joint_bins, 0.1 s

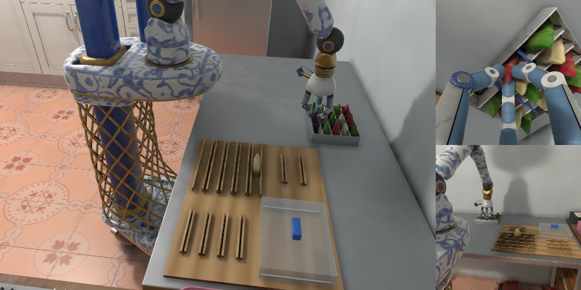R joints 12 50 4 96 5 33 -28, 558 -50 55, 4 10 -99, 97 25 7, 11, tips 0 -13 147, 12 7 147, -12 7 147. Torso joints 579. Base. Camera 354 -1044 629, -10 80 -60, 99 13 2

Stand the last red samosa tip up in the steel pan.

128 128 128 128 128 128 128 25 128 128 128 129 128 128 127 128 128 128 128 128 128
